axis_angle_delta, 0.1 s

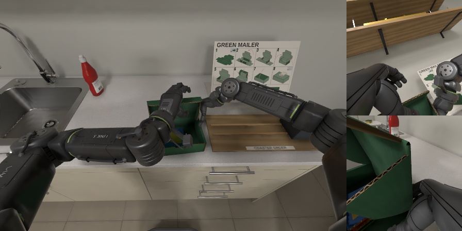R 535 -90 977, -49 34 -81, 78 58 -23, 61, tips 14 2 105, 17 75 106, 3 76 105, -11 77 103, -23 78 91. L 463 -42 1147, 62 -50 -60, -69 0 -72, 55, tips 12 -5 104, 18 -73 105, 3 -73 105, -11 -72 102, -23 -73 92. Base. Head 0 48. Camera 131 0 1449, 67 0 -74, 0 -100 0

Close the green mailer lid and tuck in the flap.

right position: 0.0 -0.1 -0.6; rotation: 0.51 -0.85 0.10 0.8; gripper: 4.7; thumb: -1.1 1.4 -0.2; index: 0.0 -0.2 0.0; middle: 0.0 0.0 0.0; ring: 0.0 0.0 0.0; little: 0.0 0.0 0.0
left position: 1.1 -0.5 1.3; rotation: 0.72 0.68 -0.14 11.1; gripper: 5.5; thumb: 0.0 -0.1 0.0; index: 0.0 -0.1 0.0; middle: 0.0 -0.1 0.0; ring: 0.0 -0.1 0.0; little: 0.0 -0.2 0.0
base: 0.0 0.0 0.0
